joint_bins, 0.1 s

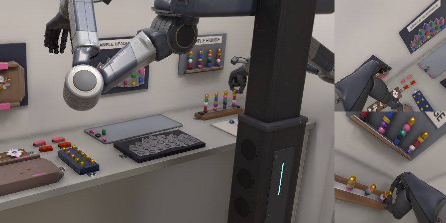R joints 95 60 -98 102 44 -52 25, 458 -405 904, 5 1 -100, 98 -17 5, 4, tips 17 33 106, 18 59 108, 7 45 63, -11 43 56, -22 42 51. L joints 91 69 -43 116 79 -104 10, 355 400 1149, 0 0 -100, -100 0 0, 96, tips 15 12 123, 21 -106 124, 4 -106 125, -13 -107 122, -28 -104 102. Torso joints 625. Base. Camera -941 947 1434, 77 -55 -31, -57 -82 6

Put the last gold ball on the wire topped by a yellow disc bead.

115 114 136 131 95 94 170 0 128 128 128 128 128 128 128 128 128 128 128 128 128 128 128 128 128 128 128 128 128 128 255 128 128 128 128 128 128 128 128 128 128 128 128 128 128 128 128 128 128 128
